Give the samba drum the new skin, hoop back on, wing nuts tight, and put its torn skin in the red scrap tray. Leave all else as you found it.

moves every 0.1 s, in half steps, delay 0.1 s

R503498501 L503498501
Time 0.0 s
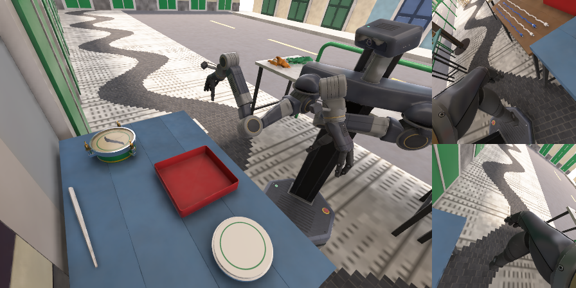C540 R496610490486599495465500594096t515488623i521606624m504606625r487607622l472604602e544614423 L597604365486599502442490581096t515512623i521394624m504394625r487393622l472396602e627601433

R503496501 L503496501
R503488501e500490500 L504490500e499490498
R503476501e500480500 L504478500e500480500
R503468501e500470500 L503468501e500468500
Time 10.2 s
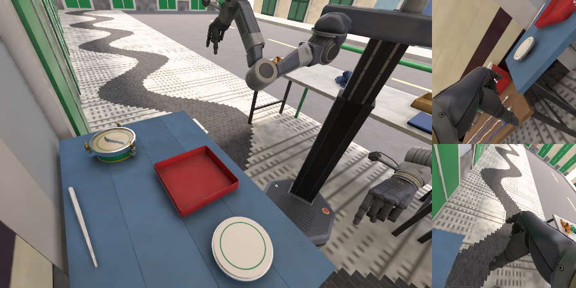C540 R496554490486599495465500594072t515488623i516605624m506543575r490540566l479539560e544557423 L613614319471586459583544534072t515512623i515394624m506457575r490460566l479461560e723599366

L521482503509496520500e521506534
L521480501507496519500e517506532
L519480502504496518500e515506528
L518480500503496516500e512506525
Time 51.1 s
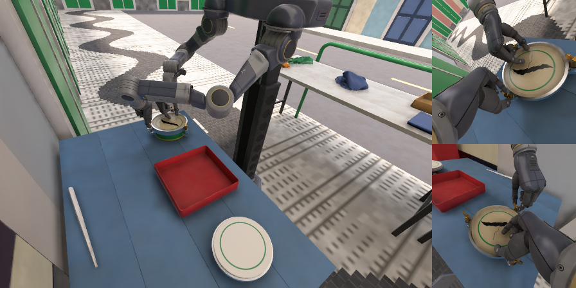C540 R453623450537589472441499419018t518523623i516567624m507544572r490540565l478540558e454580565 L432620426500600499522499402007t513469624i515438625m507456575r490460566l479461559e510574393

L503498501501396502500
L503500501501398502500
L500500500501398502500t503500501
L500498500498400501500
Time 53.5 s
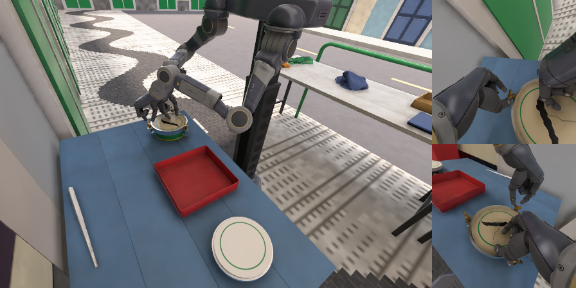C540 R453623450537589472441499419018t518523623i516568624m507544572r490540565l478540558e454580565 L433615427501600498598499482006t515468625i515438625m507456575r490460566l479461559e526588394

L499498498502604499500
L499500498502604499500
L499498498503606501500
L500498500503608501500
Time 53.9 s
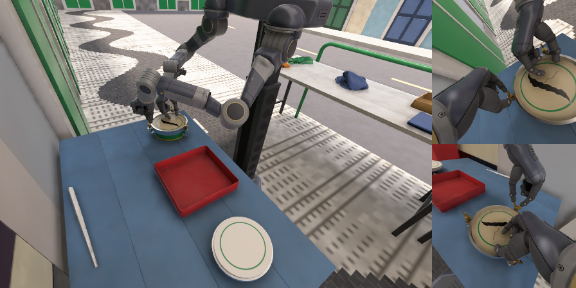C540 R453623450537589472441499419018t518523623i516568624m507544572r490540565l478540558e454580565 L433615426500600499556499417006t515468625i515438625m507456575r490460566l479461559e518579390

L501498502500604500500
L500498500500600500500
L502498499501578502500
L502498499501538502500
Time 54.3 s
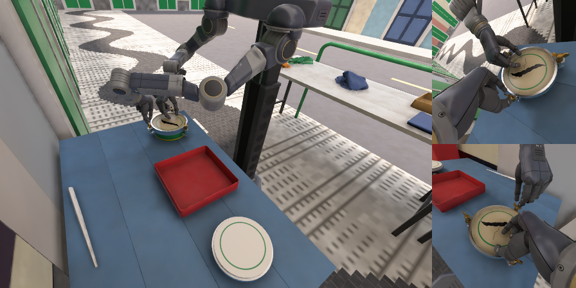C540 R453623450537589472441499419018t518523623i516568624m507544572r490540565l478540558e454580565 L432615426500600499481499402006t515468625i515438625m507456575r490460566l479461559e499564399

hold
hold
hold
hold
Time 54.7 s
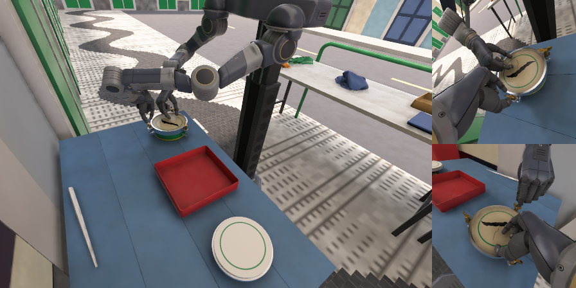C540 R453623450537589472441499419018t518523623i516568624m507544572r490540565l478540558e454580565 L432614427499600500465500406006t515468625i515438625m507456575r490460566l479461559e495561403

L502520499500484500500
L504534498500464500500e532536474
L504526498500434500500e561552451
L504508498500408500500e584564443
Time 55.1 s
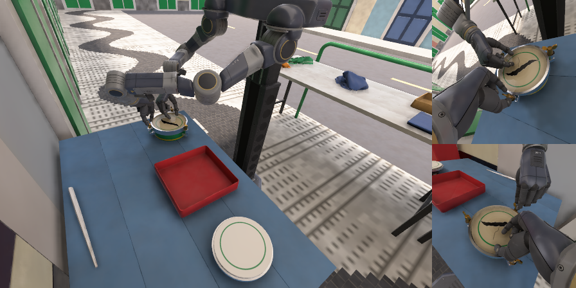C540 R453623450537588472441499419017t518523623i516568624m507544572r490540565l478540558e454580565 L432618427500600500477500403007t515468625i515438625m507456575r490460566l479461559e498565400

L504500500500396500500e593570454
L504498500501392502500
L503498501501394502500t503500500
L503500501501398502500
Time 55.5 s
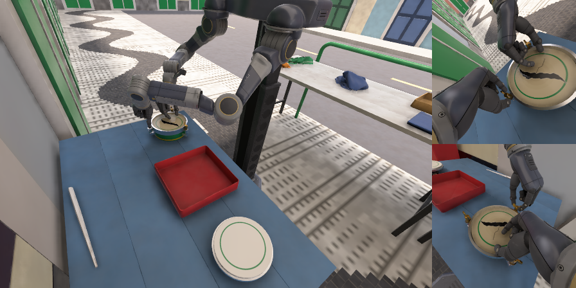C540 R453623450537589472441499419018t518523623i516568624m507544572r490540565l478540558e454580565 L433619426500600499549499413007t513469625i515437626m507456575r490460566l479461559e517579390

L501500502500400500500
L501498502500400500500t504500500
L500498500500400500500
L500500500498398501500e489522538
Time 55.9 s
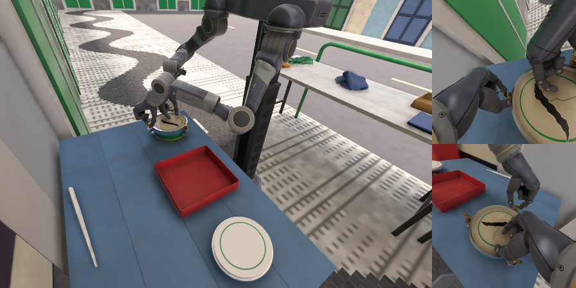C540 R453623450537589472441499419018t518523623i516568624m507544572r490540565l478540558e454580565 L433619427501600500596499471008t514469625i515437626m507456575r490460566l479461559e527589393

L502500499498394501500t502499499
L502500499498392501500
L501500497497390499500e433490551
L501498497497388499500t501499500i500502499
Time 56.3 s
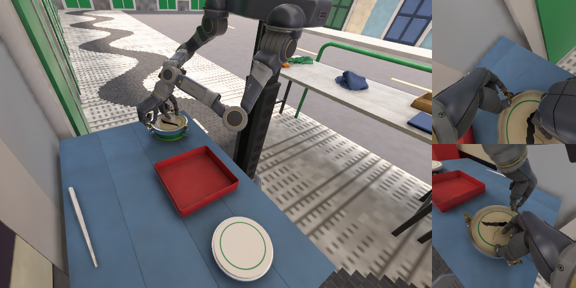C540 R453623450537589472441499419018t518523623i516568624m507544572r490540565l478540558e454580565 L433619427500600501588499547008t516469624i515437626m507456575r490460566l479461559e522592403

L501498497497390499500
L502498499498390501500
L504490500498418501500t500498500i499500500e443464549
L504472500500478500500
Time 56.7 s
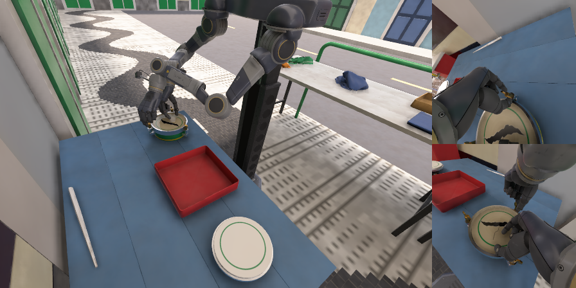C540 R453623450537589472442499419018t518523623i516568624m507544572r490540565l478540558e454580565 L432619427500600500524500597007t516469624i516438625m507456575r490460566l479461559e506587417

L503466496500536500500t499500500
L503482496500580500500
L502496499500602500500e563528437
L503500501502608499500
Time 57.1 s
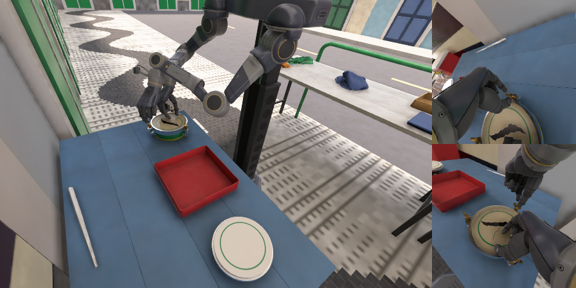C540 R453623450537589472441499419017t518523623i516568624m507544572r490540565l478540558e454580565 L432614426500600500540500592006t516468624i515438625m507456575r490460566l479461559e508587413

L503500501502610499500t499500500
L502500499501610502500e563510446
L502500499501608502500
L502500499501606502500
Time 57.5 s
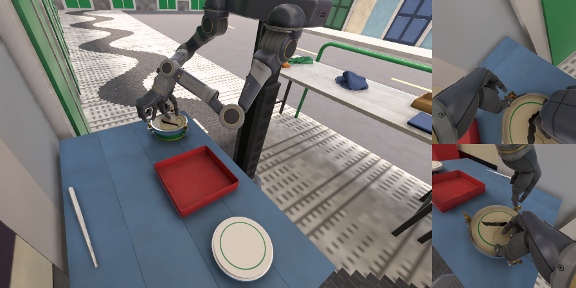C540 R453623450537589472441499419017t518523623i516568624m507544572r490540565l478540558e454580565 L433615427501600499595499533007t515469624i515438625m507456575r490460566l479461559e522591400

L499498498503604501500
L499498498502604499500
L499498498502604499500
L501498497503604501500
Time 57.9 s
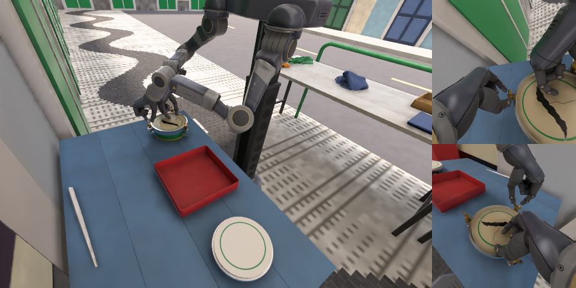C540 R453623450537589472441499419018t518523623i516568624m507544572r490540565l478540558e454580565 L433615427501600499589499455007t515469624i515438625m507456575r490460566l479461559e525586391

L501498497503604501500
L500498500502606499500
L500498500500608500500
L500500500501604502500
